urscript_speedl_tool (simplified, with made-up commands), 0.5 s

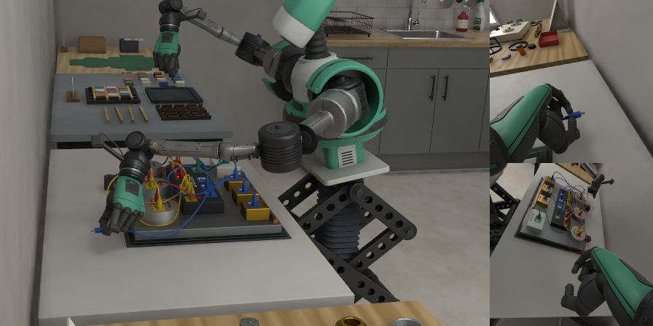R -205 417 2307, 9 98 18, -12 19 -97, 11, tips 17 28 106, 17 66 108, 7 43 74, -10 40 66, -22 39 59. L -289 632 1519, -46 87 -17, -36 -1 93, 1, tips 18 -35 106, 19 -57 108, 7 -44 65, -10 -41 58, -21 -41 52. Base. Camera 680, 1 29 96, 100 -4 0

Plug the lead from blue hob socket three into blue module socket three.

right: speedl(in_tool([0.000, 0.000, 0.000, 0.00, 0.00, 0.00]), a=5)
right: rq_move(225)
right: set_thumb([0.000, 0.000, 0.000])
right: set_index([0.000, 0.000, 0.000])
right: set_middle([0.000, 0.000, 0.000])
right: set_ring([0.000, 0.000, 0.000])
right: set_little([0.000, 0.000, 0.000])
left: speedl(in_tool([0.061, 0.055, -0.219, -0.35, -0.68, 1.19]), a=5)
left: rq_move(255)
left: set_thumb([0.000, -0.002, 0.000])
left: set_index([0.000, 0.000, 0.000])
left: set_middle([0.000, 0.000, 0.000])
left: set_ring([0.000, -0.002, -0.001])
left: set_little([0.000, 0.000, 0.000])
set_base([0.000, 0.000, 0.000])
